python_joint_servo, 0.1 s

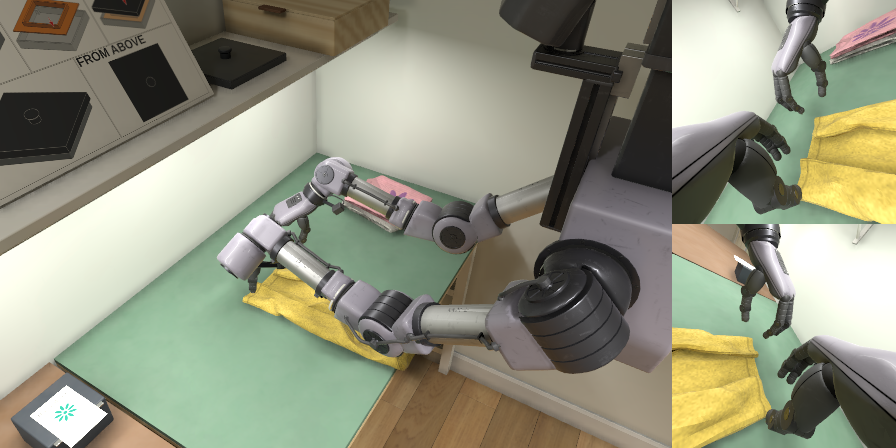R joints 44 -10 60 23 -71 -44, 691 -78 76, 9 10 -99, 66 74 14, 44, tips 15 17 124, 23 76 125, 5 77 125, -13 77 122, -34 77 109. L joints 44 -11 60 22 -71 -44, 691 64 74, 9 -10 -99, -66 74 -14, 43, tips 15 -18 124, 23 -76 125, 5 -76 125, -13 -76 122, -34 -76 109. Torso joints 493. Base. Camera 59 745 938, 40 -68 -61, -86 -52 1
right.servo_j([0.771, -0.182, 1.055, 0.396, -1.248, -0.761])
right.gripper.move(0.044)
right.move_thumb(0.015, 0.017, 0.124)
right.move_index(0.023, 0.076, 0.125)
right.move_middle(0.005, 0.077, 0.125)
right.move_ring(-0.013, 0.077, 0.122)
right.move_little(-0.034, 0.077, 0.109)
left.servo_j([0.771, -0.194, 1.049, 0.383, -1.240, -0.765])
left.gripper.move(0.043)
left.move_thumb(0.015, -0.018, 0.124)
left.move_index(0.023, -0.076, 0.125)
left.move_middle(0.005, -0.076, 0.125)
left.move_ring(-0.013, -0.076, 0.122)
left.move_little(-0.034, -0.076, 0.109)
torso.move(0.493)
base.move(0.000, 0.000, 0.000)

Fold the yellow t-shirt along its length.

right.servo_j([0.771, -0.181, 1.056, 0.396, -1.250, -0.762])
right.move_thumb(0.015, 0.018, 0.124)
right.move_ring(-0.014, 0.078, 0.122)
right.move_little(-0.035, 0.078, 0.109)
left.servo_j([0.772, -0.196, 1.047, 0.383, -1.237, -0.764])
left.gripper.move(0.042)
left.move_index(0.023, -0.075, 0.125)
left.move_ring(-0.013, -0.075, 0.122)
base.move(0.000, 0.002, 0.000)
